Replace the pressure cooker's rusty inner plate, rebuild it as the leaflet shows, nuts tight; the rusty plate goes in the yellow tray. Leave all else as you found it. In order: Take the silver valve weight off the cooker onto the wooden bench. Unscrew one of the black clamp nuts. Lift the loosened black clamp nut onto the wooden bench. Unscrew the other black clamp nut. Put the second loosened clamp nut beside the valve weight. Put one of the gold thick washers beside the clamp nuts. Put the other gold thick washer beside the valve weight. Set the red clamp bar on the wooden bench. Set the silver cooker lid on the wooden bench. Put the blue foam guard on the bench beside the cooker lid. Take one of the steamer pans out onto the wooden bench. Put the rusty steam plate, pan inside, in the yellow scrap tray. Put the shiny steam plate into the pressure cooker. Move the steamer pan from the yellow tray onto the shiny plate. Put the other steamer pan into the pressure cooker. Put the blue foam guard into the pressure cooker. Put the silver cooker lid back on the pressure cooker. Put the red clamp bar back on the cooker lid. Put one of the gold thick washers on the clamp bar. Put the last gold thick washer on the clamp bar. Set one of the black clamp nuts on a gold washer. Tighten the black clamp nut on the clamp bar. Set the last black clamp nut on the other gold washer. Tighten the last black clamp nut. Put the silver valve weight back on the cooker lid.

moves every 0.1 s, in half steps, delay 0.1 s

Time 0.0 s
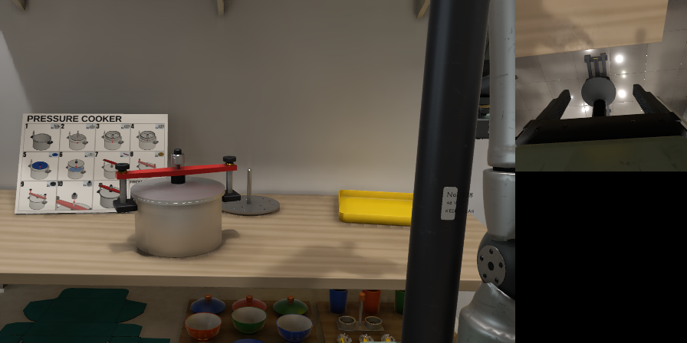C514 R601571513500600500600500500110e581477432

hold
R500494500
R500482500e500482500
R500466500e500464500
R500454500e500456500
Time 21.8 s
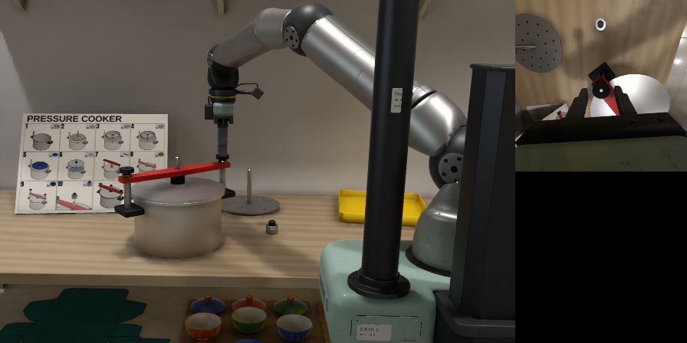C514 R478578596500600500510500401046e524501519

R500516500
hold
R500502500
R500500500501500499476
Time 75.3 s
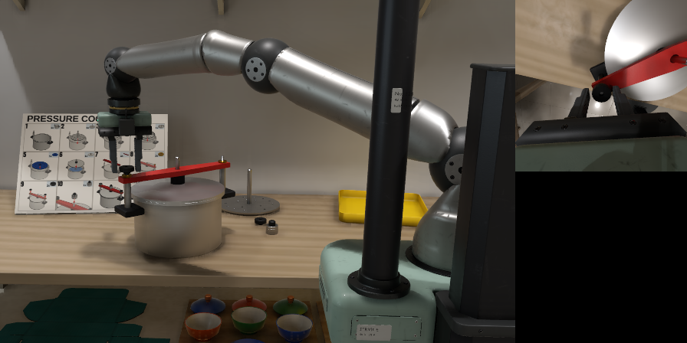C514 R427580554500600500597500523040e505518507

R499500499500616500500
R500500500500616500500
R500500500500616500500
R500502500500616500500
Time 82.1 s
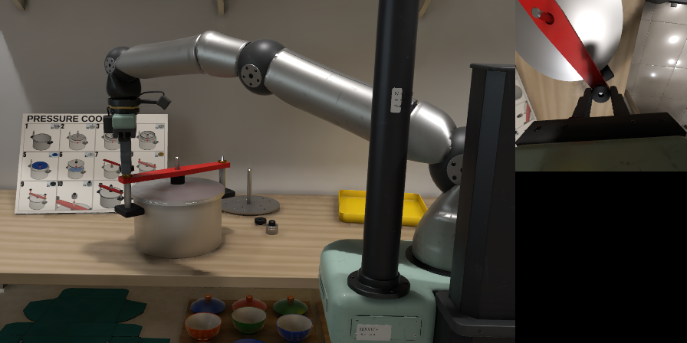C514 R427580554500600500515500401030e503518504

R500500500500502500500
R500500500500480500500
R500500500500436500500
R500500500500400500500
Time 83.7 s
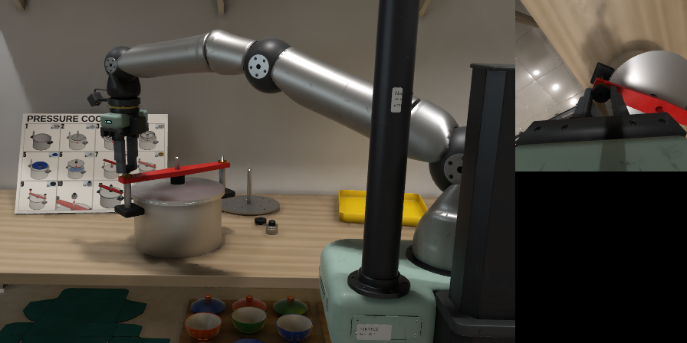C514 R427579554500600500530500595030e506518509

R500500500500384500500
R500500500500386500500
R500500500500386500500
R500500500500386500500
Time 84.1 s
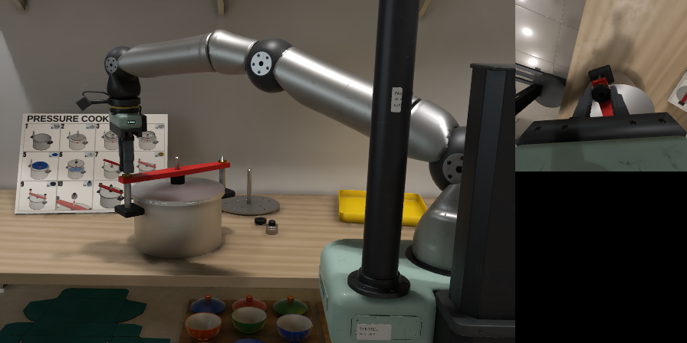C514 R427579554500600500446500584030e507518511

R500500500500386500500
R500500500500386500500
R500500500500386500500
R500498500500386500500
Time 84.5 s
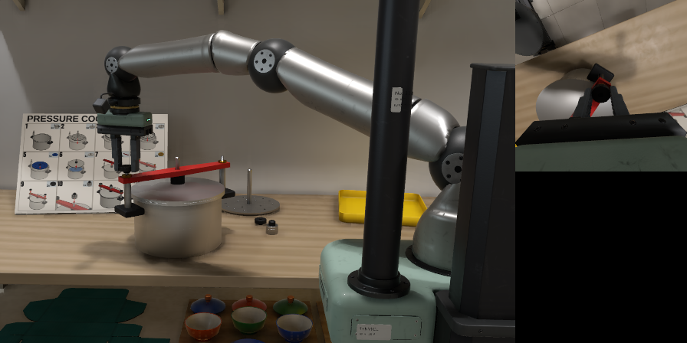C514 R427579554500600500401500513030e508518512

R500496500500386500500
R500496500500404500500
R500496500500448500500
hold
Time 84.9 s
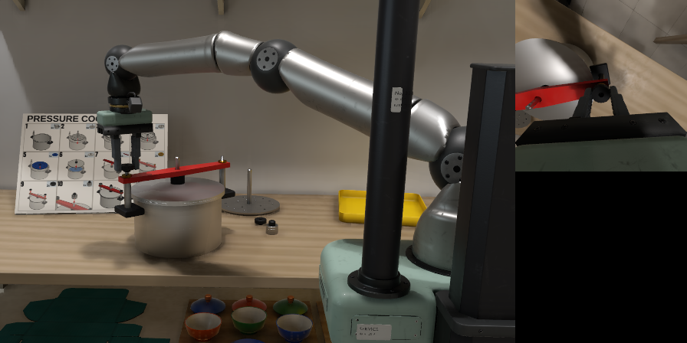C514 R427579554500600500419500442030e509518514

hold
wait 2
R500502500
R499502501
hold
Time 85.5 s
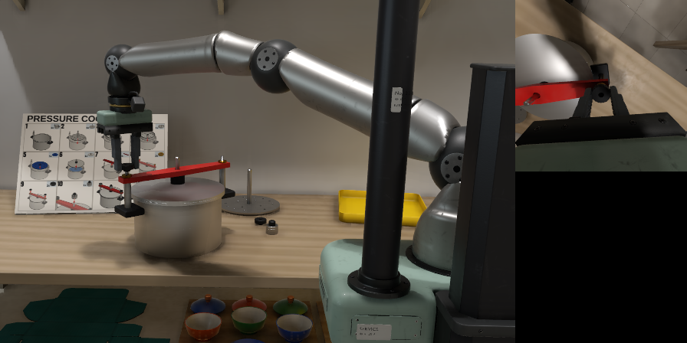C514 R427579554500600500420500440030e509518514

hold
hold
R500480500500504500500
R504460501500514500500
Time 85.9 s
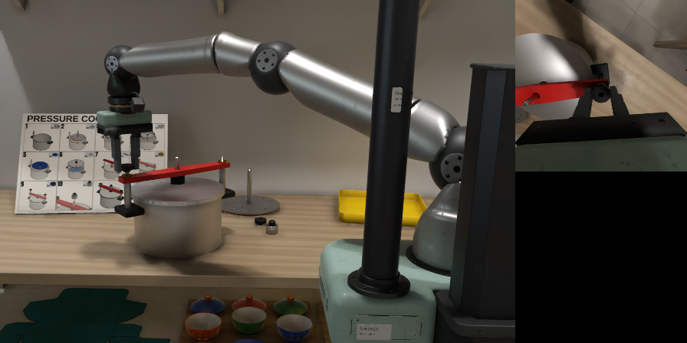C514 R427579554500600500420500440030e508519514

R524448503500544500500
R546450507500578500500
R568464512500596500500
R585484517499602499500
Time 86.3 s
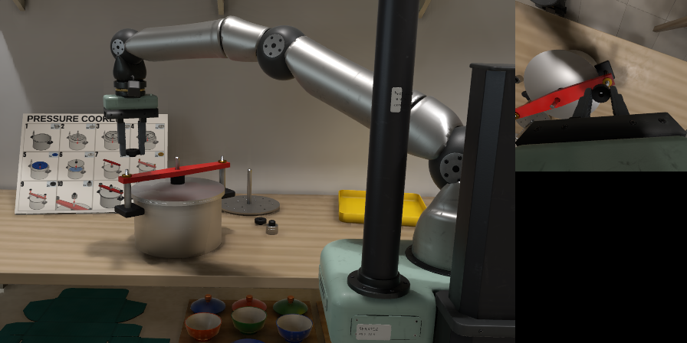C514 R432569555500600500405500470030e513510514

R596500521499604501500e562414489
R601512526500604500500
R601522529499604499500
R600528533499602499500
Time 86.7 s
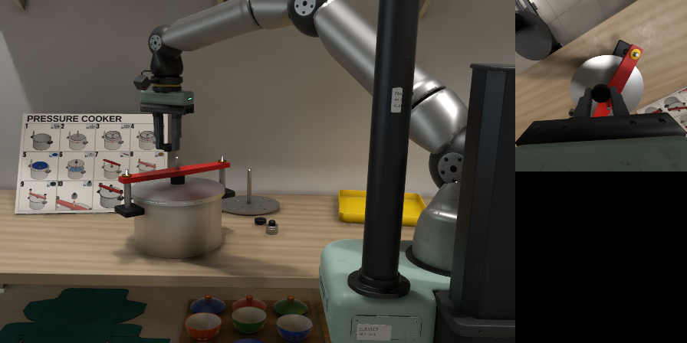C514 R453568560499600500412499547030e527491512

R599534538500598500500
R596536538500596500500
R592542542499596499500
R591544546499594499500e510496504
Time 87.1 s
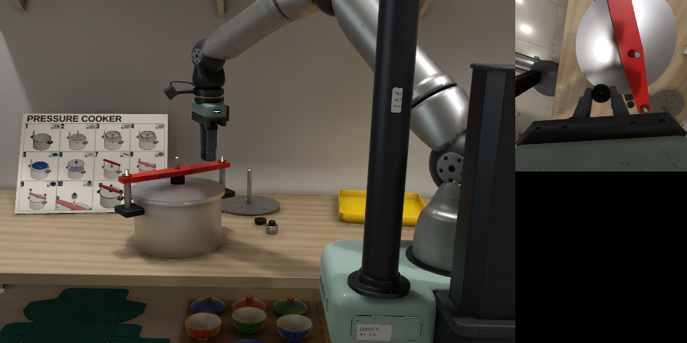C514 R474576568499600500468500595030e536483510

R587546548500592500500
R584550548501592499500
R581554551501590499500
R577556553500590500500
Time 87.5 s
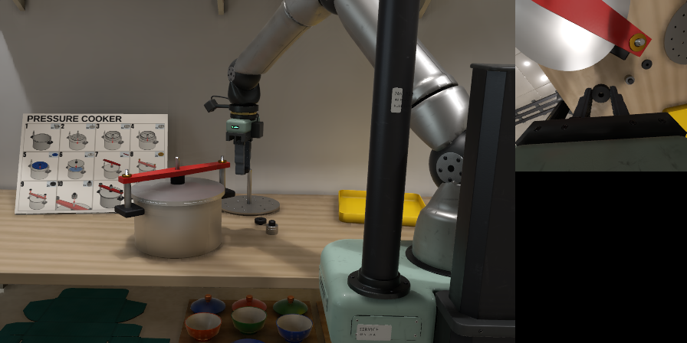C514 R494586578500600500539500592030e538483513

R577560553500590500500
R573564554500590500500
R565570553500590500500
R563574553500590500500e483556542
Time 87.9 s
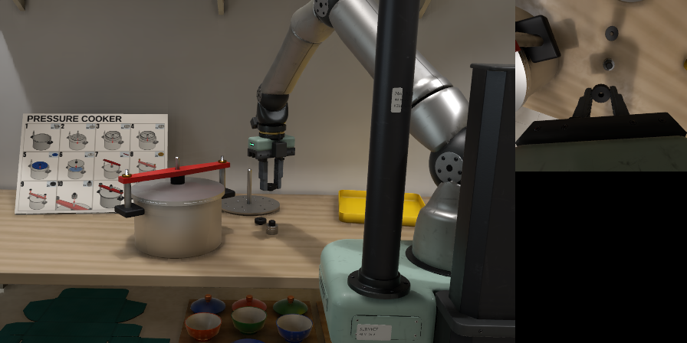C514 R510599590500600500589500546030e537490520

R551582548500592500500
R539588537501586499500
R523580522503558500500
R509564508501528501500
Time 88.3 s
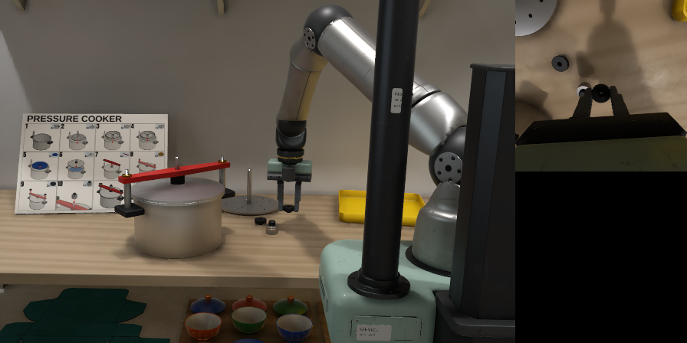C514 R522618600500600499598499479030e533503530

R501544501500512500500
R500530500
R499514499
hold
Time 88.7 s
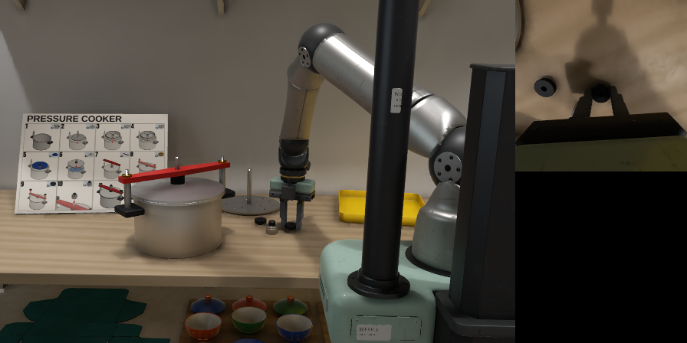C514 R523628601500600500594500466030e532510533

hold
R500502500500500500516
hold
hold
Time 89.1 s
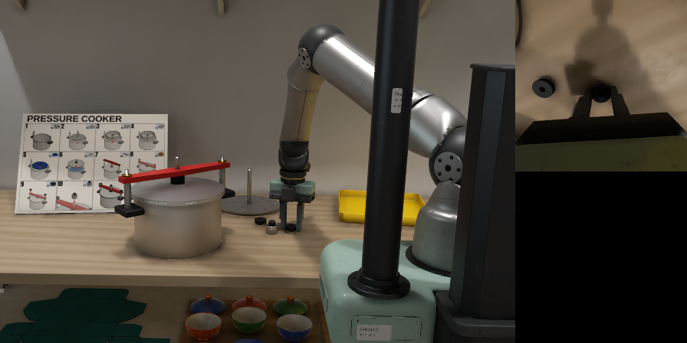C514 R523629601500600500594500466045e532511533

hold
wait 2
R500472500
R499446499500498500491
R493436493500490500500
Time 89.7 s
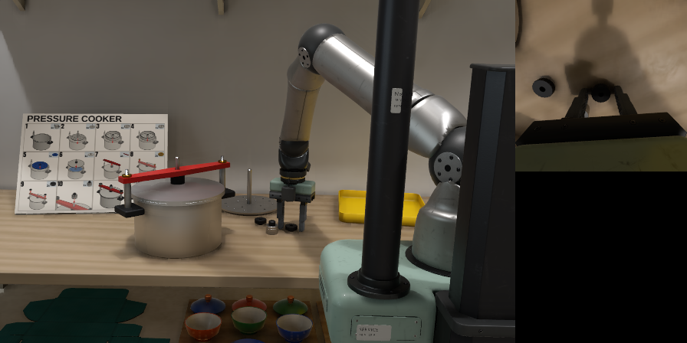C514 R523627601500600500594500466046e532509533

R487436488500482500500
R474426478500476500500
R461418469500470500500
R452418466500468500500
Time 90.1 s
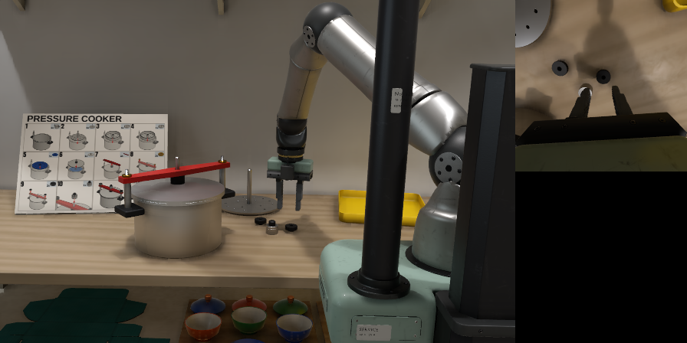C514 R520611598500600500597500477037e534499527

R451420471500468500500e497460456
R447420475499466499500e496468461
R441420478499466499500e497474468
R440424485500466500500
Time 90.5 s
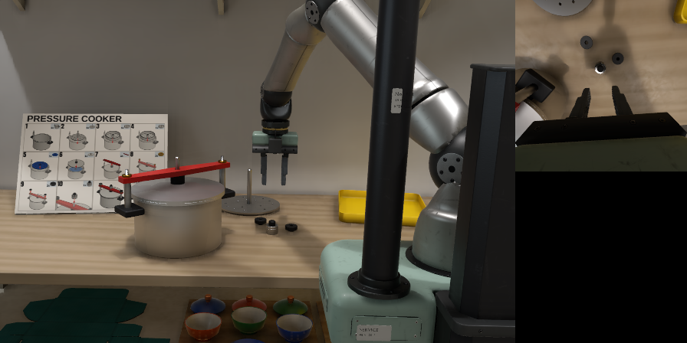C514 R509593592500600500600500503037e533490517

R439428492500466500500
R438434499499468499500
R438440505500468500500
R440454512499466501500
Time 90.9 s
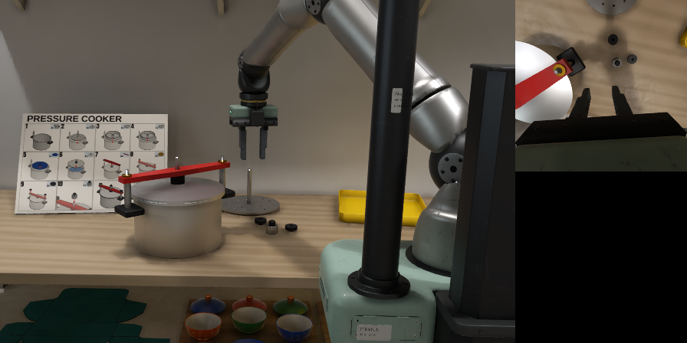C514 R495577590500600500596500528037e533487513

R441466519500466500500
R446486523500468500500
R453506521500468500500
R471528517500474500500
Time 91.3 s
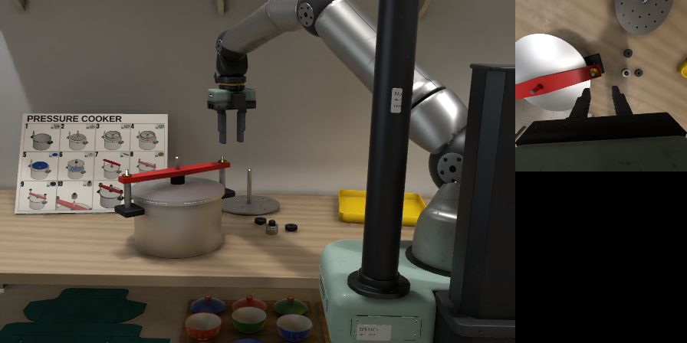C514 R482569593500600500586500552037e530494518

R483540509500484500500
R493526504501492501500
R499508501
hold
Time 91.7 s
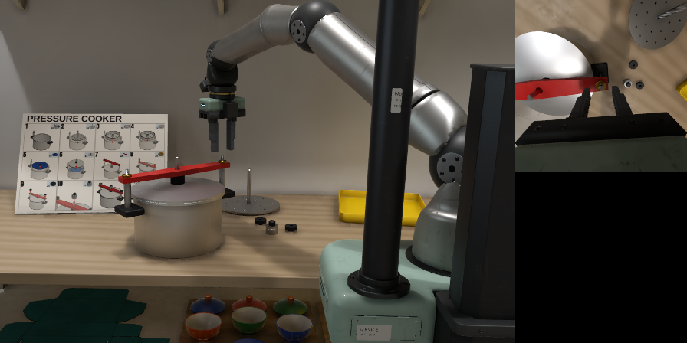C514 R478575596500600500578500563037e527500521

hold
R499514499
R499528499
R500532500
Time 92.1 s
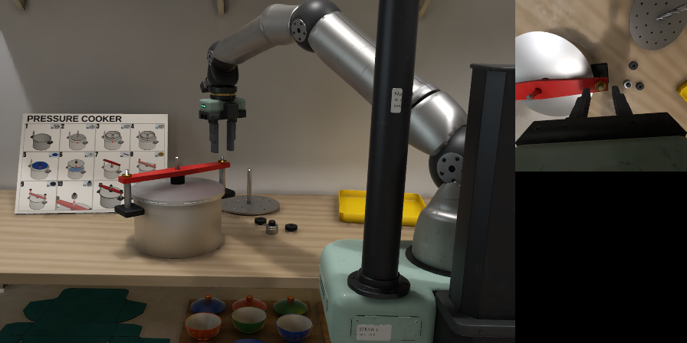C514 R478576595500600501578500563037e527500521

R500528500
R500516500
R500506500
R500502500
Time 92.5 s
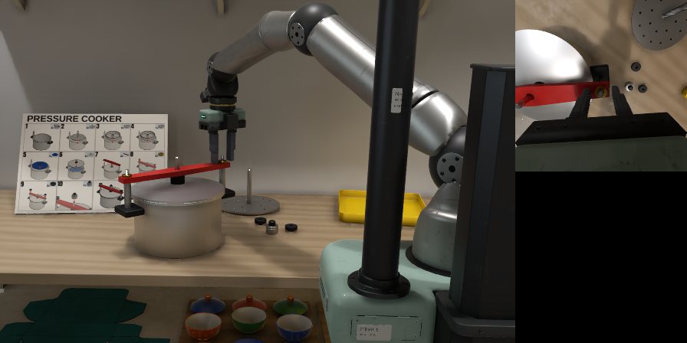C514 R478582595500600501578500563037e526501522

R500500500500500500476
R500500500
hold
hold
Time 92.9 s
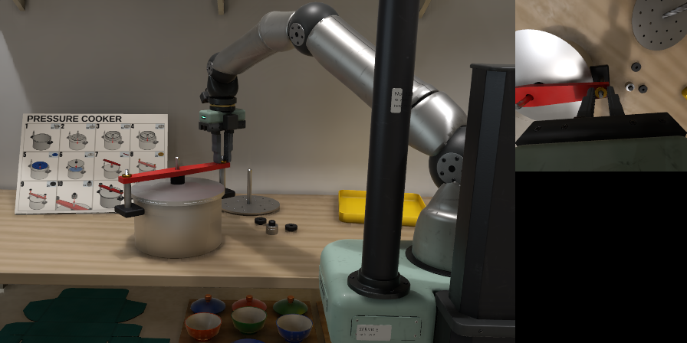C514 R478582595500600501578500563021e526501522

hold
R500500500500500500492
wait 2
R500486500
R500474500
R501466499
R504466501
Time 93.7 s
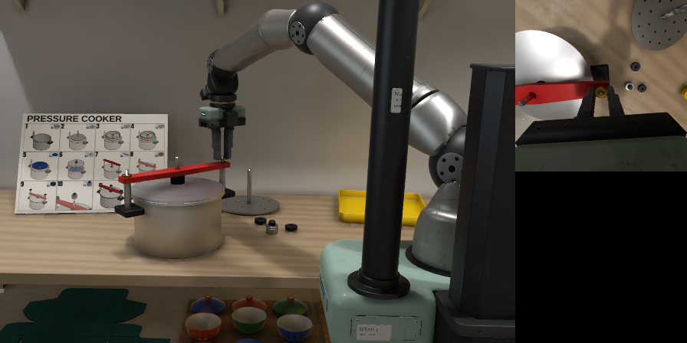C514 R478580595500600501578500563020e527500522

R522470509
R546478521
R570490533497498500500e527486512
R586506540
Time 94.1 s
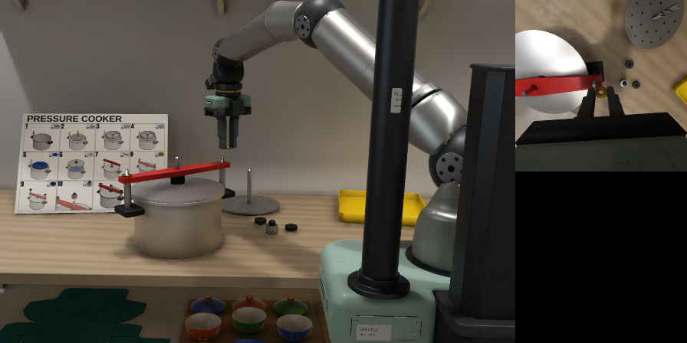C514 R483573598500600501578500563020e530497522

R588526541500500500500
R586542540
R575560534
R565574530
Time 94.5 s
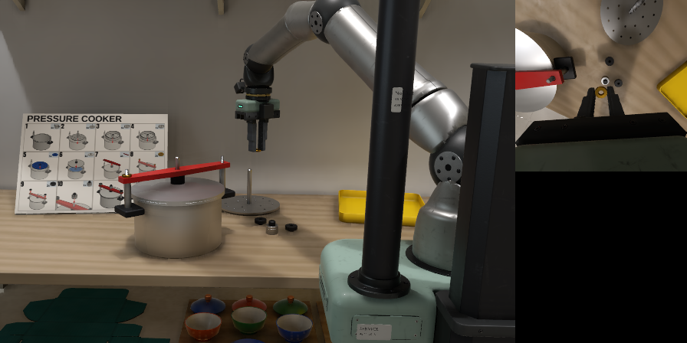C514 R502578606500600500577501564020e537496527

R555584524501498499500
R545592520
R530598515
R522600509
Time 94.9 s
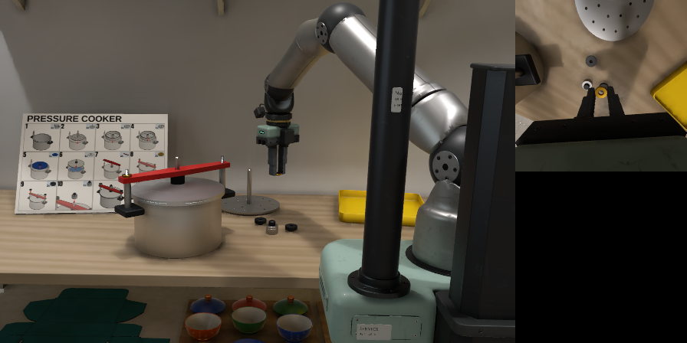C514 R514596612500600500576500564020e540501533

R516600507
R510598504e491554524
R501582501e488548519
R500560500e492536514
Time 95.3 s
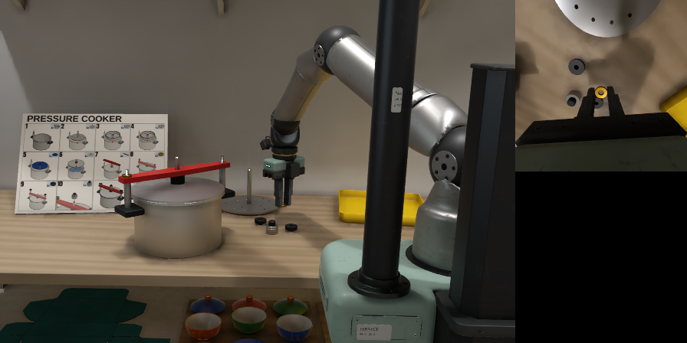C514 R518619614500600500577500564020e540513540

R500538500
R500526500
R500512500
hold
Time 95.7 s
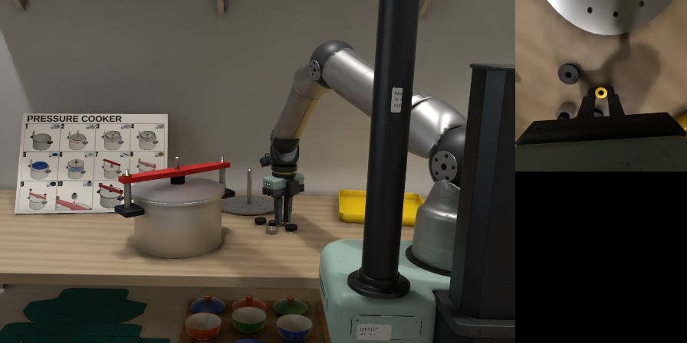C514 R518629614500600500576500564020e538519542

R500500500
hold
R500500500500500500517
hold
hold
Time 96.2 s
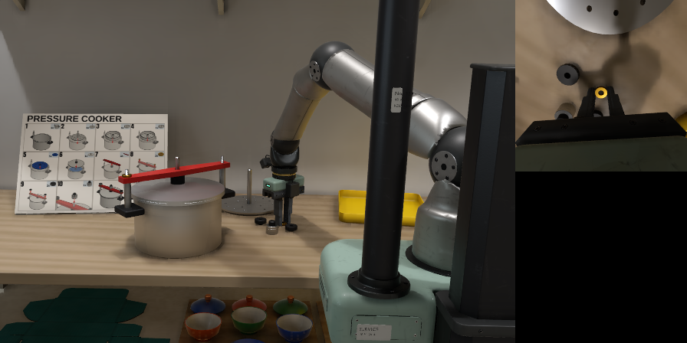C514 R518629614500600500576500564026e538519542

hold
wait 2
R499470499
R494438495
R487416482
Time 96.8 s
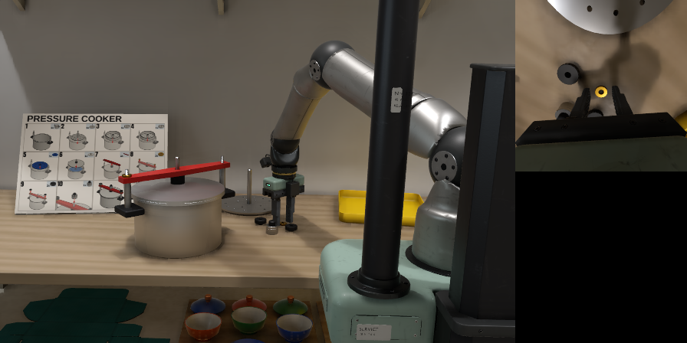C514 R518627614500600500576500564037e539517541

R475410471
R465410459
R457418452
R450426445
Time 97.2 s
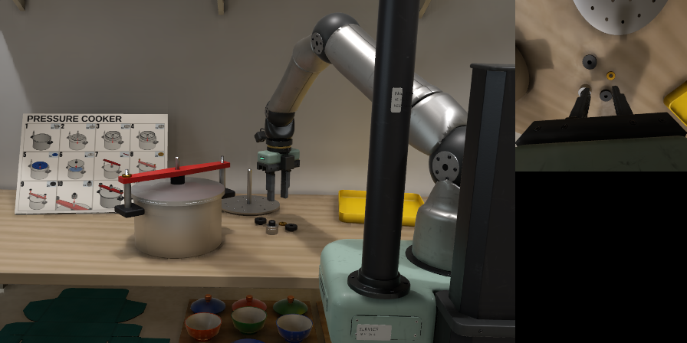C514 R513608608500600501576500564037e538503533

R444430442
R440434441
R437440441e480468448
R432444441e477476451
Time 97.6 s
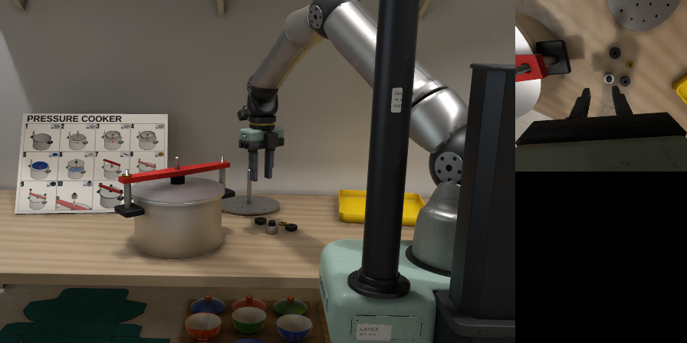C514 R501592595500600501576500564037e535492522

R429448442e479480455
R427452443499502501500
R423454445
R419458446
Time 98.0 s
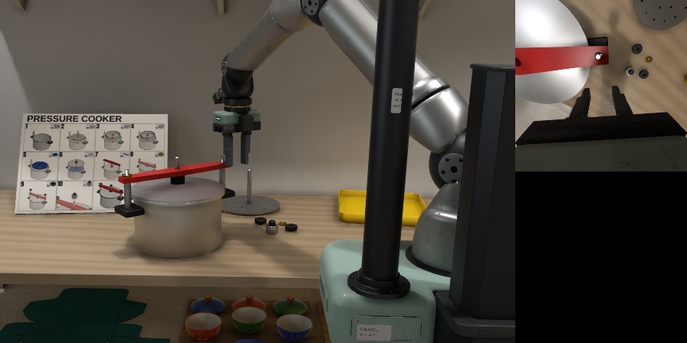C514 R485580582500600500577500564037e531487511

R416462446
R413466449
R412470453
R411476455
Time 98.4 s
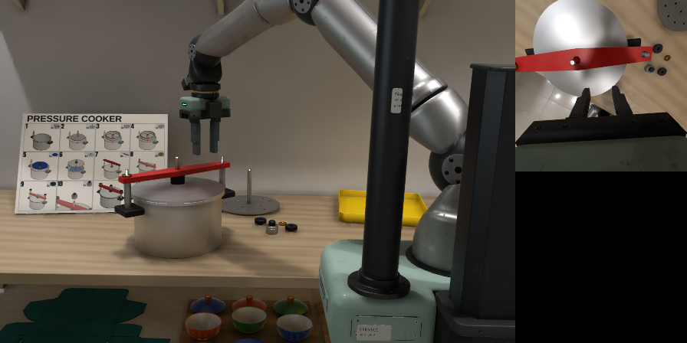C514 R467571570499600500577500564037e525488505

R407480456
R402486458
R401496462
R405514466500502500500
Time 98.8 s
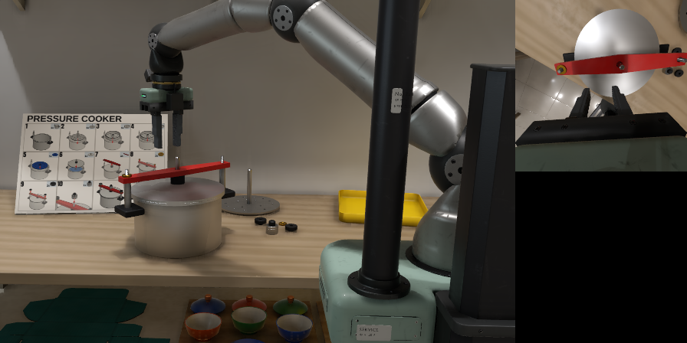C514 R446566560500600500577500564037e516497503

R414530472
R441542484
R471544492
R489528498
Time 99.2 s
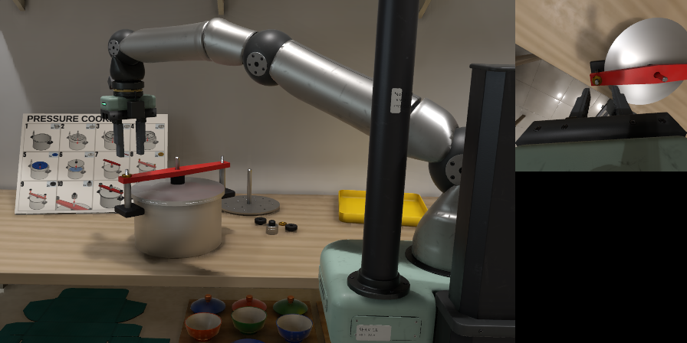C514 R429572554500600500578500563037e505516506

hold
hold
hold
R500514500
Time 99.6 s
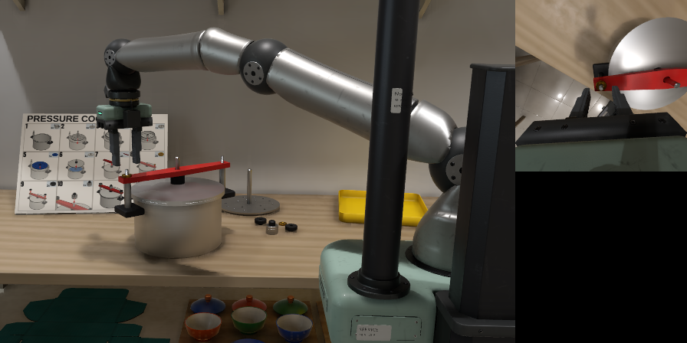C514 R427576554500600500578500563037e504518506

R500528500
R500532500
R500526500
R500516500
